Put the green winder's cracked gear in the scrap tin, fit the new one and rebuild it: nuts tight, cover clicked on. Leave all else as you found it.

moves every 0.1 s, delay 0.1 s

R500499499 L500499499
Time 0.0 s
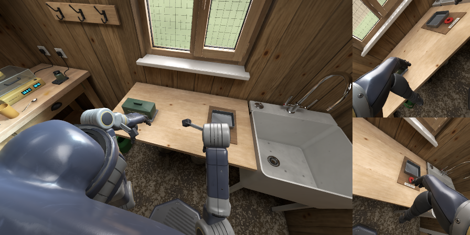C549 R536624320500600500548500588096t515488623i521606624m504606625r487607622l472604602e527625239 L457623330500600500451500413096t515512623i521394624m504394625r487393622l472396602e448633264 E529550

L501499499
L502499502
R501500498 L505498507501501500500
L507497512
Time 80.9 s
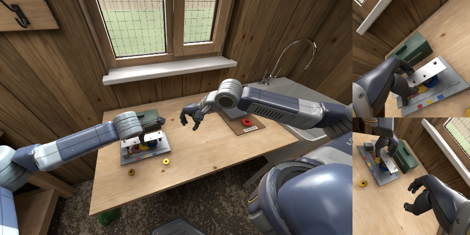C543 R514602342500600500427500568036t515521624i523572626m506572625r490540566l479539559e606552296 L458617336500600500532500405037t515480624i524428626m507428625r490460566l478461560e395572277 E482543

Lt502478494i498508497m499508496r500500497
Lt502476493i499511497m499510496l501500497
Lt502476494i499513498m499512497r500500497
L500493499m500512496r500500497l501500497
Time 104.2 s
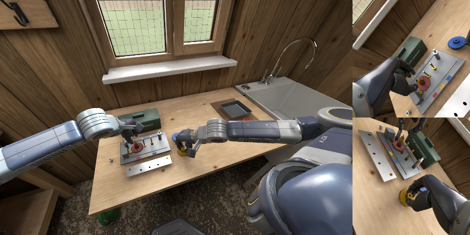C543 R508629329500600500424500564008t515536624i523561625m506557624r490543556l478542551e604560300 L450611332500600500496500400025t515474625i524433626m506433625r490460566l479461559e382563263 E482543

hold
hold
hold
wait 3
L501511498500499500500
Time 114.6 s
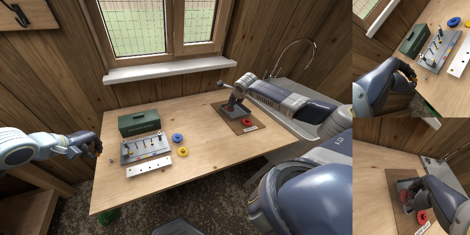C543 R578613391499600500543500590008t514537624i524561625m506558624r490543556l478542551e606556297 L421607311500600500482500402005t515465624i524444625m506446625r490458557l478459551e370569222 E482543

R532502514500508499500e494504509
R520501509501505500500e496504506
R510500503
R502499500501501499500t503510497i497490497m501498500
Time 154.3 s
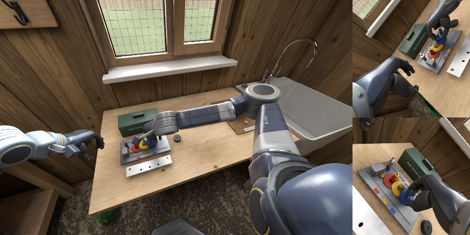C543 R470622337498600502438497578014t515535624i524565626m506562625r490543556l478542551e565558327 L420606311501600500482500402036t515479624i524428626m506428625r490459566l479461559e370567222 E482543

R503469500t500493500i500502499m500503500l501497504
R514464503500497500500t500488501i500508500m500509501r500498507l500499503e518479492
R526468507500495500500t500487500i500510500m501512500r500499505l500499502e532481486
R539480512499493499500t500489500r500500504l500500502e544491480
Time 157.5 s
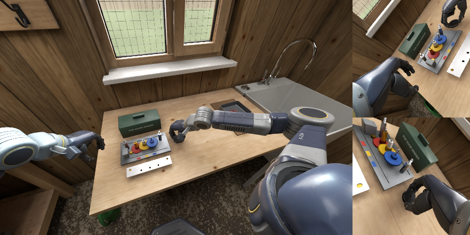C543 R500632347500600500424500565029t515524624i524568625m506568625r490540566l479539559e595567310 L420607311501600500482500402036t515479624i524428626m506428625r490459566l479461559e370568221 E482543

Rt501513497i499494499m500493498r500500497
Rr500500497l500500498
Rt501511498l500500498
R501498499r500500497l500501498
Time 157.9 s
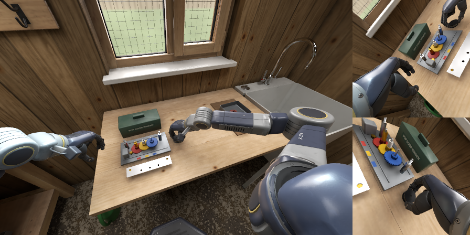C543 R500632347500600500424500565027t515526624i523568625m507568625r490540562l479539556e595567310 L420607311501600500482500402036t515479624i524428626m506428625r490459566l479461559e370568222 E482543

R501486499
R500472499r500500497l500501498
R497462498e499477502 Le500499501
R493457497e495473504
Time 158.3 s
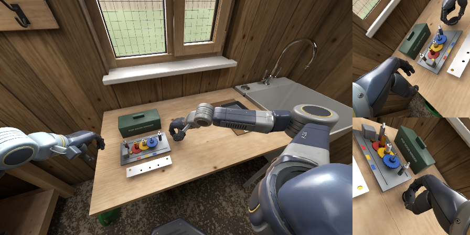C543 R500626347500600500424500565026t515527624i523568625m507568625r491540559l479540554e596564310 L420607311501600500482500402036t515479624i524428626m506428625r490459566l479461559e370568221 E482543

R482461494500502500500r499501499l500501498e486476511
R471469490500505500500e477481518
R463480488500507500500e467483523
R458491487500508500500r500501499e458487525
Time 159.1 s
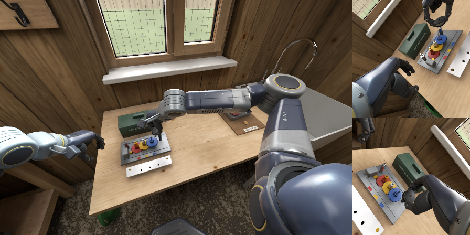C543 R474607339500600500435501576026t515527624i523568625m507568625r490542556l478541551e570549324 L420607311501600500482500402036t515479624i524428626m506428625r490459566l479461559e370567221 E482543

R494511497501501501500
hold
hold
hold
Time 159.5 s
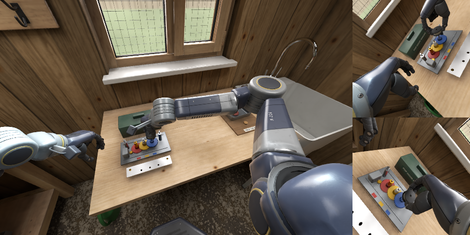C543 R469612337500600500437500578026t515527624i523568625m506567625r490543556l478541551e564552327 L420607311501600500482500402036t515479624i524428626m506428625r490459566l479461559e370567221 E482543

R501500499
Rt500511497
hold
hold
hold
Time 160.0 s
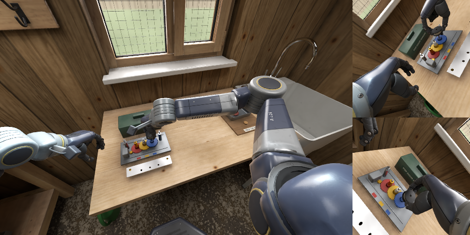C543 R469612337500600500437500578026t515527624i523568625m506567625r490543556l478541551e564552327 L420607311501600500482500402036t515479624i524428626m506428625r490459566l479461559e370567221 E482543

hold
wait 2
R501500499502500500500
R501502499505500500500e497495500
R501503498505500500500e497498501
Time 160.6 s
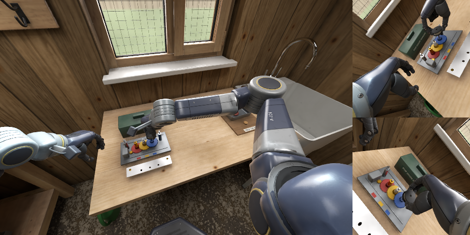C543 R469612337500600503437498578026t515527624i523568625m506567625r490543556l478541551e564552327 L420607311501600500482500402036t515479624i524428626m506428625r490459566l479461559e370567221 E482543

R500504498e497501501
R501505499e499504501
R501505500e498504500
R501505499
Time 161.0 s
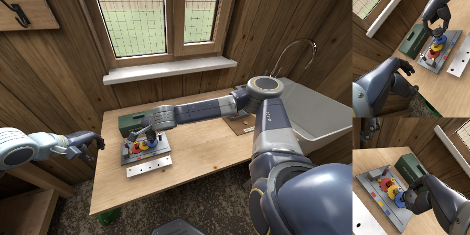C543 R469615337500600506437495578026t515527624i523568625m506567625r490543556l478541551e563552327 L420607311501600500482500402036t515479624i524428626m506428625r490459566l479461559e370568221 E482543

R501505499
R501504499
R501505499
R501505499
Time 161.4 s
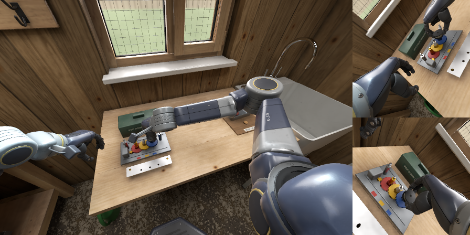C543 R469616337500600506437495578026t515527624i523568625m506567625r490543556l478541551e563553327 L420606311501600500482500402036t515479624i524428626m506428625r490459566l479461559e370567221 E482543

R501505499
R501505499
R501505499
R501504499
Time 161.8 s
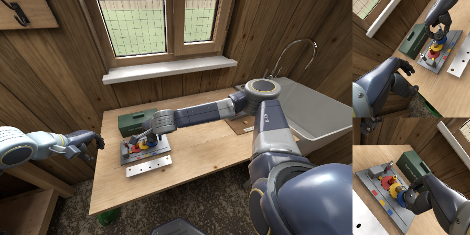C543 R469619337500600506437495578026t515527624i523568625m506567625r490543556l478541551e563554327 L420606311501600500482500402036t515479624i524428626m506428625r490459566l479461559e370567221 E482543

R501502499
hold
hold
R501500499t500508498i500495499m500496499
Rt500502500i500499500m500499500
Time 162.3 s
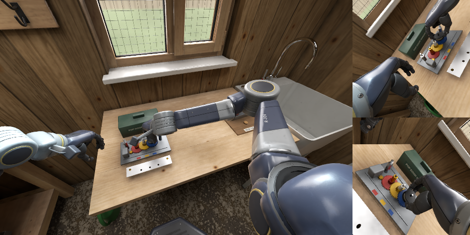C543 R469620337500600506437495578026t515527624i523568625m506567625r490543556l478541551e563555327 L420606311501600500482500402036t515479624i524428626m506428625r490459566l479461559e370567221 E482543

Rt500499500i500501500m500501500
Rt500498500i499502500m500503500
R500500500t500496500i500503500m500504500
Rt500495500i500505500m500505500
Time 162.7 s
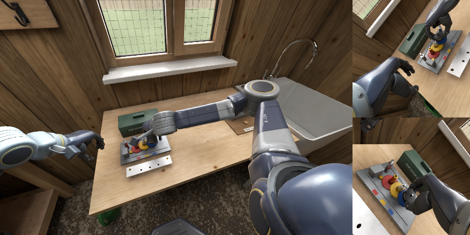C543 R469620337500600506437495578029t514525624i523570625m505569625r490543556l478541551e563555327 L420606311501600500482500402036t515479624i524428626m506428625r490459566l479461559e370567221 E482543

Rt501489500i500510500m500509500r500499502l501498503
R501496499i500508500m501508500r500498506l500498505 L504500499500499501500t500504500i500496500m500496500
R502484499t501494501r500498504l500499504 L518504499500495501500t500509500i500491500m500491500
R505472500t500505501i500495500m501496500r500498508l500499506e506482497 L535508498500490500500
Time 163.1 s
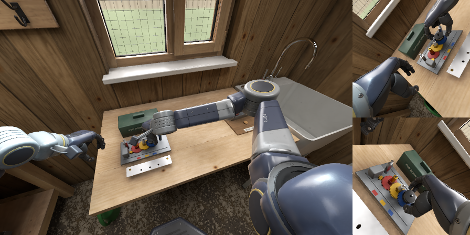C543 R469619337500600506437496578048t515515624i523579625m506578625r490542560l478539554e563555327 L422607311500600500484500401040t515481624i524426626m506426625r490459566l479461559e370567222 E482543

R518469502500499500500i500495500m500495500e521480492 L547511497500487500500
R532473503499497500500t500506500i500495500e536484485 L553513497500485500500
R541482504498496500500t500503499m500499500e547490479 L556513497500484500500
R546489504498496500500t500507498i500496499m500497499r500500499l500501499e549496474 L556513497500484500500
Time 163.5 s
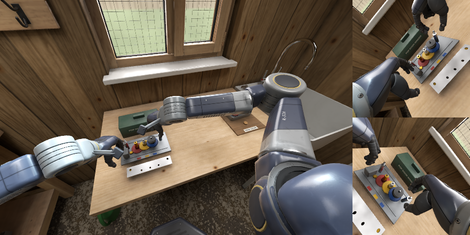C543 R479607338500600505435496576038t515521625i523574625m506574625r490540566l478539559e572548324 L443613310500600500504500400054t515488624i524419626m506419625r490459566l479461559e373566242 E482543

R548492504498495500500t500502500i500499500m500499500r499500500l501500500e549511471 L555513497500484500500
R547492504498495500500t500506499i500497499m500497499r500500499l501500499e546521469 L552514497500485500500
R546493504498496500500t500496501i500500501m500500501r500500501l500500501e541515466 L539519497500489500500
R544493504498496499500l500500501 L523522497500493500500
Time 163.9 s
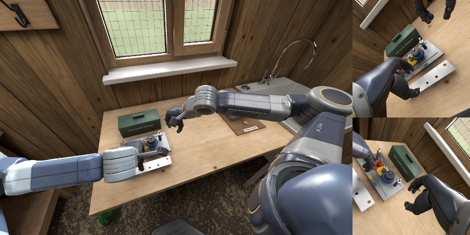C543 R499603340499600502430498572031t515526624i523571625m506572624r490540565l479539559e594552310 L465620309500600500527500404054t515488624i524419626m506419625r490459566l479461559e391569274 E482543

R535493503499496499500 L510515498
R525495502499497499500t500498500 L502505498
R513498500
hold
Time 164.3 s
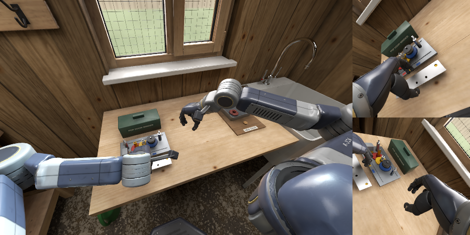C543 R514601342500600500427500568036t515521624i523572626m506572625r490540566l479539560e606555297 L469625309500600500531500405054t515488624i524419626m506419625r490459566l479461559e399574281 E482543

R500500499500500500500
hold
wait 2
R499499499
hold
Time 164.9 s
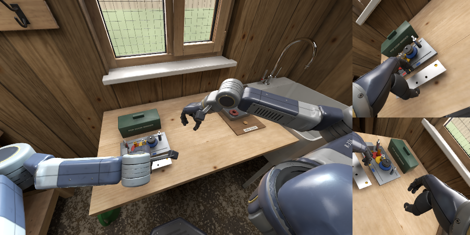C543 R514601342500600500427500568036t515521624i523572626m506572625r490540566l479539560e607556296 L469625309500600500531500405054t515488624i524419626m506419625r490459566l479461559e399574280 E482543

R498499499 L499499499
hold
L499500499
L499500499
hold
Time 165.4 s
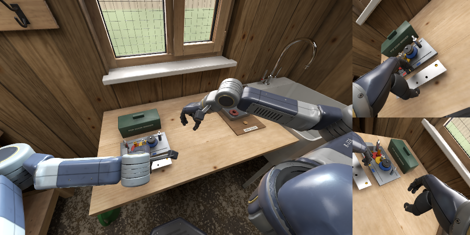C543 R514601342500600500427500568036t515521624i523572626m506572625r490540566l479539560e606556297 L469625309500600500531500405054t515488624i524419626m506419625r490459566l479461559e399574280 E482543

L499501499
L499509499
L499516499t500494500i499504500m500504500
L500512499t500486500i499512500m500512500
L500504499i500512500m500512500
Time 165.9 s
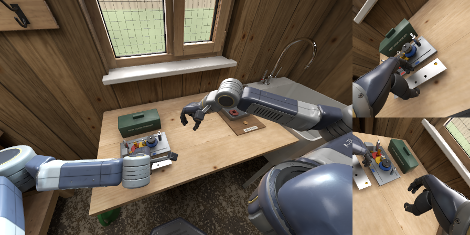C543 R514601342500600500427500568036t515521624i523572626m506572625r490540566l479539560e606556297 L469629309500600500531500405052t515487624i524419626m506420625r490459566l479461559e399576280 E482543

Lt500489500i500512500m500512500
Lt500496499i500501499m500501499
Lt501485496i499504498m500504497r500500497l500499498
R499499499 Lt502475493i499507497m500507496l501500497
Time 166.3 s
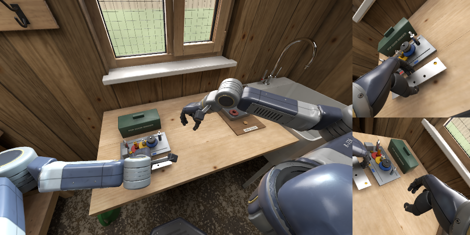C543 R514601342500600500427500568036t515521624i523572626m506572625r490540566l479539560e606556297 L469630309500600500531500405037t515481625i524429626m506429626r490459566l479461559e399576279 E482543

Li499510497m499509496r500500497
L500492499t502477493i499514497m499513496r500500497l501500497
L500481499t502477494r500500497
L498470504l500500498
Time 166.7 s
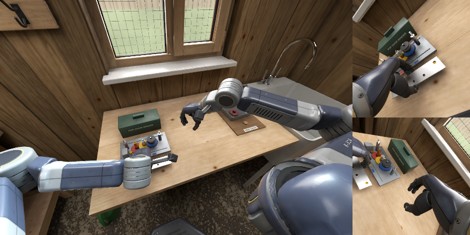C543 R514601342500600500427500568036t515521624i523572626m506572625r490540566l479539560e606556297 L469629309500600500531500405035t515477624i524427625m506427625r490460562l479461556e399576279 E482543

L494462513r500500497l500500498e495480500
L489463525e492479497
L485471536500499500500e490483495
L482478543r500499498l500499498e492488495
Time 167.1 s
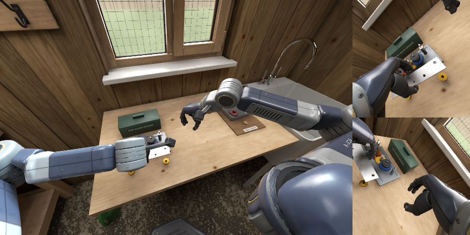C543 R514601342500600500427500568036t515521624i523572626m506572625r490540566l479539560e606556297 L466614315500600500531500405035t515478624i524428625m506428625r490460559l479461553e397569279 E482543

L482481545e495491497
L486493536e498495499
Re499499501 L491511521r500499499l500499499
L495515508
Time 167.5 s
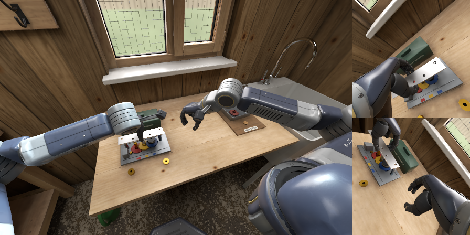C543 R514601342500600500427500568036t515521624i523572626m506572625r490540566l479539560e607555296 L459607334500600499532499405035t515478624i524428625m506428625r490459557l479460552e395564278 E482543

L498507501
Lr499499499l500499500
hold
hold
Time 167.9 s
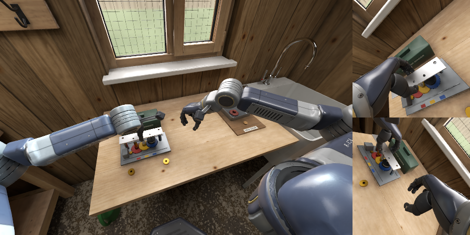C543 R514601342500600500427500568036t515521624i523572626m506572625r490540566l479539560e607555296 L458611336500600500532500405035t515478624i524428625m506428625r490458556l478459551e395566278 E482543

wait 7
L500500498
L501502498500500499500
L501504498499500498500t503475493i498512498m500511497
L500504498
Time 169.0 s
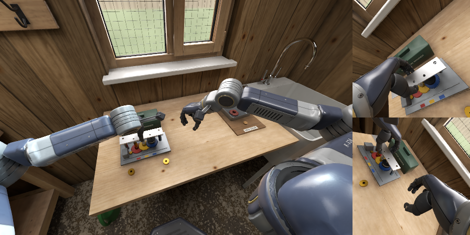C543 R514601342500600500427500568036t515521624i523572626m506572625r490540566l479539560e606555296 L459612336500600500532500405035t515478624i524428625m506428625r490457556l478458551e395567278 E482543

L499504498
L500505499
L500505499
L500505499
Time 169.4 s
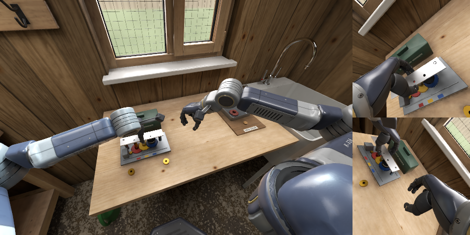C543 R514601342500600500427500568036t515521624i523572626m506572625r490540566l479539560e607555296 L459614336501600499532498405035t516478624i523427626m506427625r490457556l478458551e395568277 E482543

L499505498
L500505498
L500503499
L500501499
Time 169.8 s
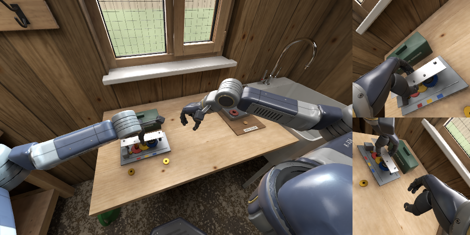C543 R514601342500600500427500568036t515521624i523572626m506572625r490540566l479539560e607555296 L459617336501600499532499405035t515478624i523427626m506427625r490457556l478458551e395570277 E482543

hold
hold
R491507489500498500500t500499500i500501499m500501500 Lt502481495i499511497m500510497
R481516480500496500500 L500500499t501493499i500504499m500504499
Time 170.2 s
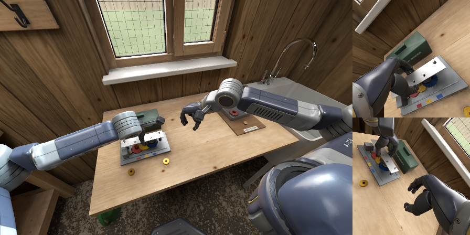C543 R513602342500600500427500568036t515521624i523572626m506572625r490540566l479539560e607555296 L459617336501600499532499405035t515478624i523427626m506427625r490457556l478458551e395570277 E482543

R476522475500494500500e488504515 Lt500501500i500499500m500499500
R473524471500494500500i500501500e486506518 Lt500502500i500498500m500498500
R472525470500494500500 L500498498t500503500i500497500m500497500
R471525470500493500500 L499495498t500503500i500496500m500496500
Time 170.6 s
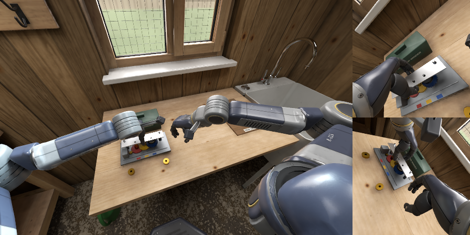C543 R502612330500600500421500561038t515520624i523573625m506573625r490540566l479539560e602557302 L459617336501600499532499405040t515480624i524425626m507425625r490457556l478458551e395570277 E482543

R472525470501493500500 L499482497t500508500i500492500m500492500r500502503l500500502
R473524471501494500500 L498471494501501500500t500499500i500501500m499500500r500502510l501503509e497484499
R478519476500495500500 L497478486501508500500t500491499i500506499m500505499r500502509l501503508
R484513482500496500500 L495491479500514500500t500495500i500503500m500503500
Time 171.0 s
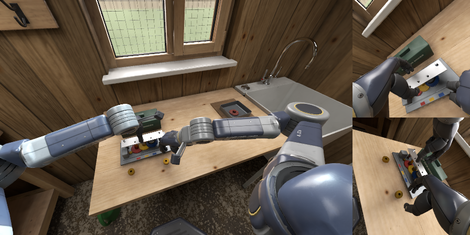C543 R490623318500600500415500553038t515520624i523573625m506573625r490540566l479539560e592565312 L458609334501600500529500404048t515484624i524422626m506421625r490460562l478460556e394566277 E482543

R491507490 L493499474500517500500i500501500
L493503472500518500500t500491498i500504499m500504499r500500499l500500499
L493504471500517500500t500501500i500502500m500503500r500500501l500500501
L493504471500517501500t500494499i500504500m500504500r501500500l501500500e479505468
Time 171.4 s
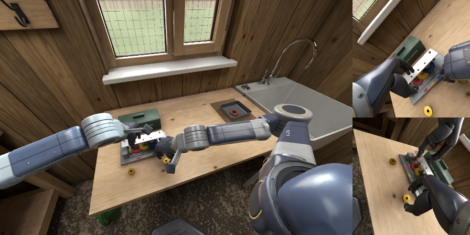C543 R487625315500600500414500551038t515520624i523573625m506573625r490540566l479539560e587569316 L456609323501600500504500400034t515475624i524427625m506426625r490460565l478461559e385567267 E482543

L494505472500518501500t500505501i500499501m500500501r500500501l501500501e481504467
L494506473500518500500e485508466
L494508476500517500500e486509466
L495511479500516500500e489509468
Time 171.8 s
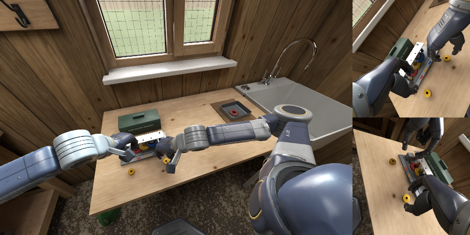C543 R487626315500600500414500551038t515520624i523573625m506573625r490540566l479539560e587570316 L452612311500600500476500403036t515478624i524427626m506427625r490460566l479461560e377571252 E482543

L496517482500512500500t500501500e493513472
L497523484500507500500e496513477
L498527489500503500500
L499526494
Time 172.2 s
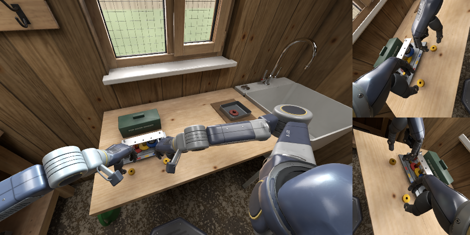C543 R487626315500600500414500551038t515520624i523573625m506573625r490540566l479539560e588570316 L451620304500600500461500408037t515479624i524427626m506427625r490460566l479461560e373576239 E482543

L499515497
L500504499
hold
hold
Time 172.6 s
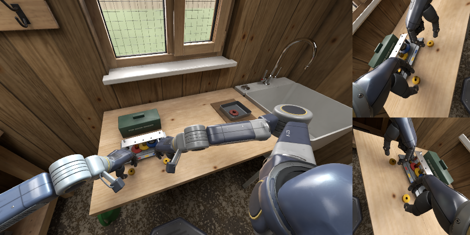C543 R487626315500600500414500551038t515520624i523573625m506573625r490540566l479539560e588570316 L451626303500600500461500408037t515479624i524427626m506427625r490460566l479461560e374580236 E482543

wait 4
L500500499
R501500499
hold
R501500499
hold
hold
R501506500 L500505501
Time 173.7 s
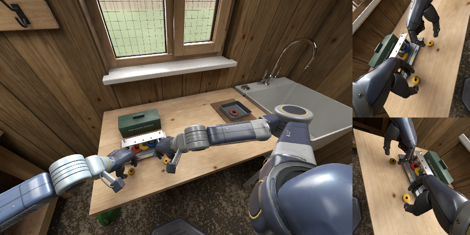C543 R487626315500600500414500551038t515520624i523573625m506573625r490540566l479539560e588570316 L450626303500600500461500408037t515479624i524427626m506427625r490460566l479461560e374580236 E482543

R501513501 L500510502
R501513501e501506499 L501512501
R500509500t500504500i500497500m500495500e501503500 L501511500t500496500i500505500m500504500
R500505499t500512500i500489500m500488500 L500507499t500488500i500513500m500512500
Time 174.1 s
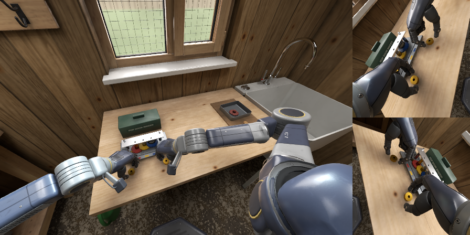C543 R488631315500600500414500551038t515520624i523573625m506573625r490540566l479539560e588572315 L450631304500600500461500408037t515479624i524427626m506427625r490460566l479461560e374582236 E482543

Ri500489500m500488500 Li500513500m500512500
Rt500510500i500490500m500494499 L500500499t500490500i500507500m500506500
Rt501500500i500499500m500499499 Lt500499499
Rt501508498i499497499m500496498r500500498l500500499 Lt501492497i499506498m500503498r500500499l500500499
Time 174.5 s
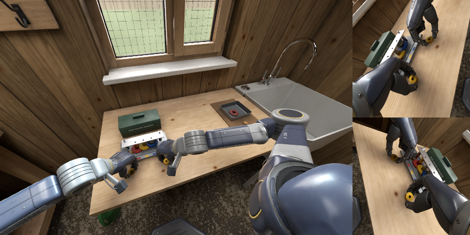C543 R488632315500600500414500551021t514528625i524565626m506563626r490540566l479539560e588573315 L450632304500600500461500408021t515472625i524436627m507436626r490460566l479461560e374584235 E482543

Rt502515495i499494497m499493497r500500497l501500497 Lt502484495i498510497m499507497r500500497l500500497
Rt502520493i498491496m499491496 Lt503479493i498512496m499509496l501500497
Ri499490497r500500497l501501497 Lr500500497
R500492500t502519494i498488497m500490497r500500497l501500497 L500491500t503480494i498513496m500509497r500500497l501499497
